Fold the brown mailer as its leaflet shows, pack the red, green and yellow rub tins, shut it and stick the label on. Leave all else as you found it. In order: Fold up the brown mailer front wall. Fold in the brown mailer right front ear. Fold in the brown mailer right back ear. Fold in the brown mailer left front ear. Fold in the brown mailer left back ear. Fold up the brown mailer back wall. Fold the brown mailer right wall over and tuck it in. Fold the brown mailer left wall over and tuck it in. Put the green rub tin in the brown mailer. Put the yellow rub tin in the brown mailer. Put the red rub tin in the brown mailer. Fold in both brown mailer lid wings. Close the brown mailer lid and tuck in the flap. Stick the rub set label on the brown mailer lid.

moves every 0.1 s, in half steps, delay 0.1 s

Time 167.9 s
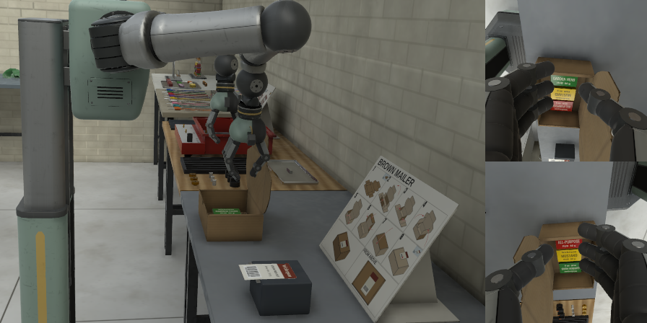C514 R505602614498599514401500483027t500477645i523522647m500522647r477522646e518510535 L490602714502599486598500517027t500523645i523479647m500479647r477479647e428518763

R519498484 L521498483 B490508501
R521498483 L521498483 B490509500
R523498482 L523498482e534484493 B490510500
R523500482 L524498484 B489510500
R526500483 L524498484 B488510501
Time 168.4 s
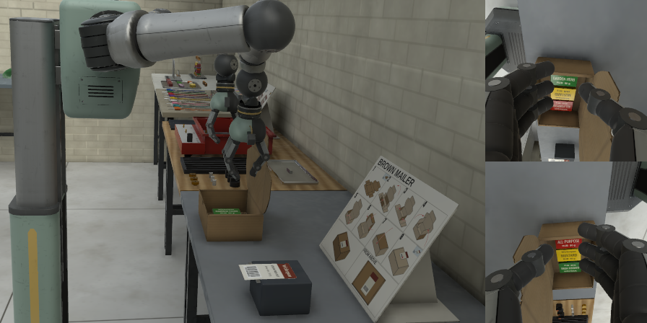C514 R505602614498599514401500483027t500477645i523522647m500522647r477522646e510510534 L490602714502599486598500518027t500523645i523479647m500479647r477479647e430516765

R525498481 L523498482 B488510501
R524498480 L525498481 B488510500
R527498481 L529498480 B488511500
R527498481 L529498480 B488511500
R527498481 L527498481 B487511501
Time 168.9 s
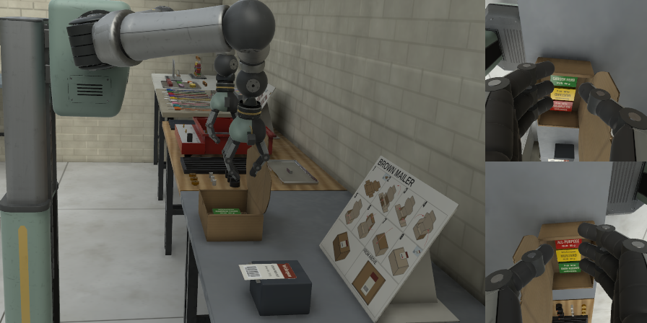C514 R505602614497599514402500483027t500477645i523522647m500522647r477522646e501510534 L490602714502599486598500518027t500523645i523479647m500479647r477479647e431514767

R527500481 L527498481 B487511501
R527498481 L525498481 B487511500
R527498481 L527498481 B488511500
R527500481 L529498480 B487511500
R527500481 L529498482 B487511501
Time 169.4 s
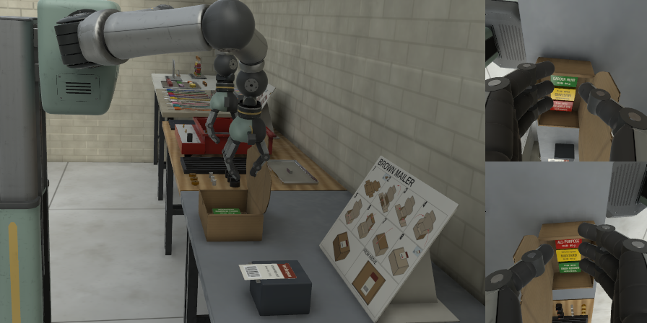C514 R505602614497599514402500482027t500477645i523522647m500522647r477522646e492511535 L490602714502599486598500518027t500523645i523479647m500479647r477479647e432513768

R527498481 L526498483 B488510501
R523496482 L523498482500502500500 B489510500
R524498484e499496496 L525498481 B488510500
R526500483e499496496 L525498481 B488510500
R522498485e499498496 L522498485 B489510501
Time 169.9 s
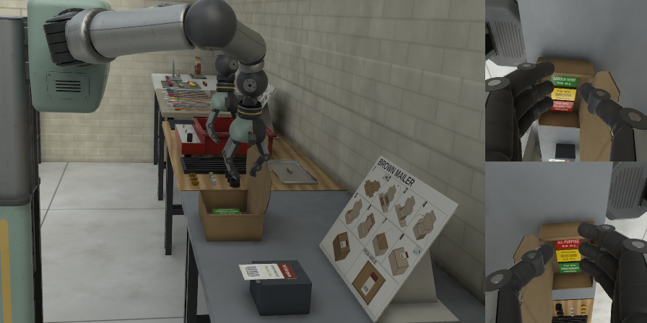C514 R505602614497599514402500482027t500477645i523522647m500522647r477522646e483510538 L490602714502599486599501517027t500523645i523479647m500479647r477479647e433512768

R519500484e499498496 L520498485 B490509501
R520500485 L521498487 B490508500
R520498485 L520500485 B491508500
R517498484 L517498484 B492508500
R516498487 L516498487 B492507500
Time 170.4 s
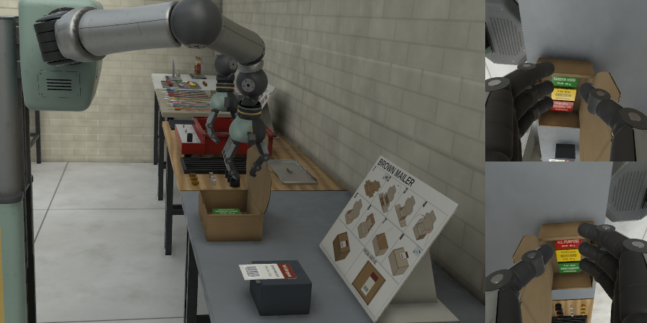C514 R505602614497599514402500482027t500477645i523522647m500522647r477522646e476510541 L490602714502599486599501517027t500523645i523479647m500479647r477479647e432511768

R515498490 L515498490 B492506500
R513498490499502498500 L513498490 B493506501
R510498492 L511498491 B494505500
R508500493500500500500 L510498492 B495504500
R510500492 L508498493 B496504500
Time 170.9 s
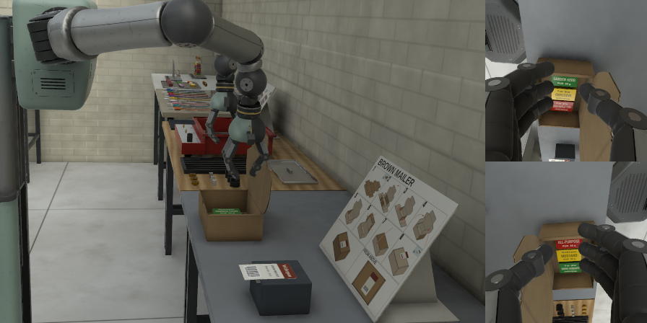C514 R505602614498599514401500483027t500477645i523522647m500522647r477522646e471510543 L490602714502599486599500517027t500523645i523479647m500479647r477479647e431511767

R508500493 L506498493 B497504500
R503498497 L505500496 B497503500
R499498498 L501498497
R499498498 L499498498
hold
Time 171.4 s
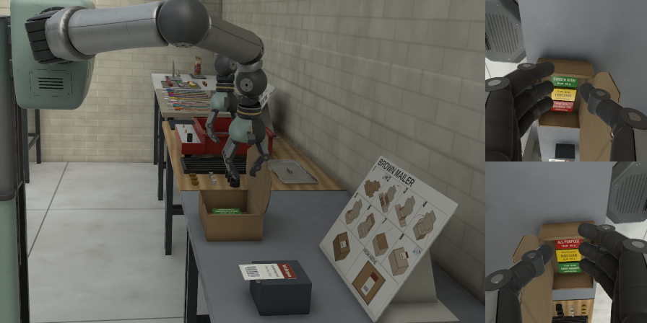C514 R505602615498599514402500483027t500477645i523522647m500522647r477522646e469510544 L489602715502599486598500517027t500523645i523479647m500479647r477479647e431511767

hold
hold
hold
hold
R530490527504500500500 L535490490497500499500
R565482554507500501500 L573482479493500499500
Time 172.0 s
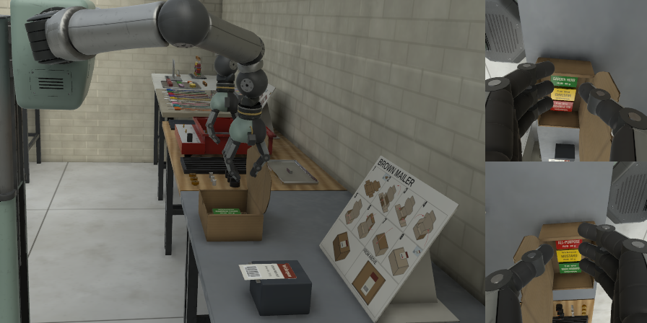C514 R505602614498599514402500483027t500477645i523522647m500522647r477522646e469510544 L490602714502599486598500517027t500523645i523479647m500479647r477479647e431511767

R579480563509500501500 L592482476490500497500
R571482560509500501500 L582486480492500497500
R540486536 L546488486495500498500
R509490511 L510490494
hold
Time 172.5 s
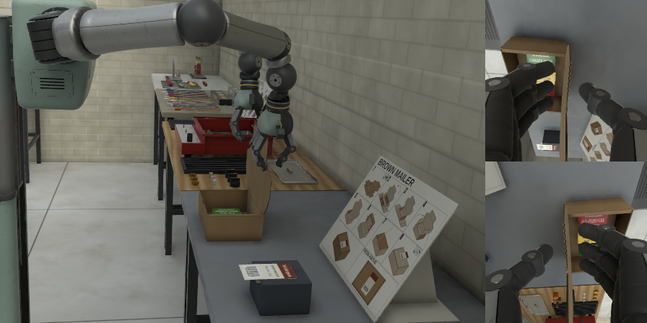C514 R523598628496598520402499483027t500477645i523522647m500522647r477522646e476510560 L510598709503598480599501517027t500524645i523479647m500479647r477479647e442511756

hold
hold
hold
R501502502 L501502502
R499502503 L500502504
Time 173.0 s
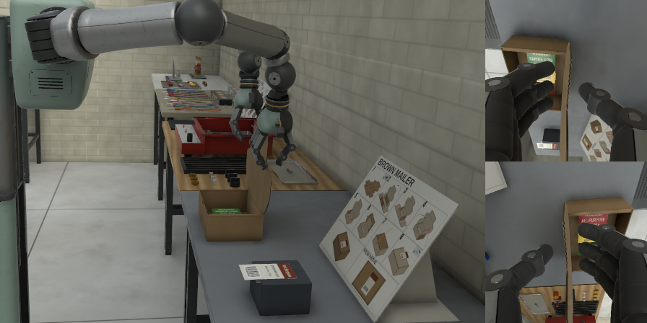C514 R522598628497598520401500483027t500477645i523522647m500522647r477522646e476510560 L509598709504598479598500517027t500524645i523479647m500479647r477479647e442511756

hold
hold
L497498499
hold
R500500500i500499500m500499500 L499502498t500499500i500501500m500501500r500501500
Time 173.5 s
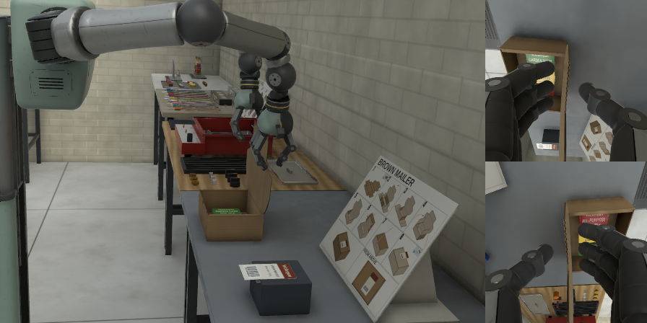C514 R522598629497598520402500483027t500477645i523522647m500522647r477522646e476510560 L509598709504598479598500517027t500524645i523479647m500479647r477479647e442511756

R498516501t500504500i500496500m500496500r500496500 L498518494m500501500
R497538503t500505499i500497500m500497500r500498500 L499538487t500494498i500503499m500503499r500503499
R498548505t500500501i500499500m500499500r500500501 L498546486t500499500i500501500m500501500r500501500
R498542505t500502500i500498500m500498500r500498500 L500542489t500497500i500504500m500503500r500504500
R495528504t500504501i500495500m500495500r500495500 L499528492t500497501i500504501m500504501r500504501
